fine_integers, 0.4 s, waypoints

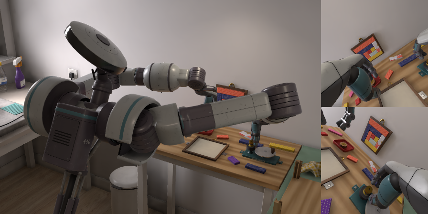R 809 -419 81, 1 0 -100, 95 31 1, 33, tips 21 32 153, 33 85 155, 9 85 154. L 798 -164 174, 0 0 -100, -100 4 0, 35, tips 22 -31 154, 33 -86 155, 9 -86 155. Base. Camera -929 -847 1015, 80 45 -40, 49 -87 1
80857,-41895,8149,18401,25386,52,3255,2090,3174,15275,3343,8472,15455,887,8468,15435,79836,-16445,17401,21752,-22632,38,3505,2164,-3050,15366,3348,-8580,15461,877,-8609,15451,0,0,0

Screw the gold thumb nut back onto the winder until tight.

79310,-40359,8053,18226,25560,73,3321,2156,3101,15283,3319,8449,15456,885,8462,15439,79883,-16427,17367,21754,-22629,35,3543,2153,-3058,15368,3350,-8575,15463,880,-8604,15455,11,3,-1
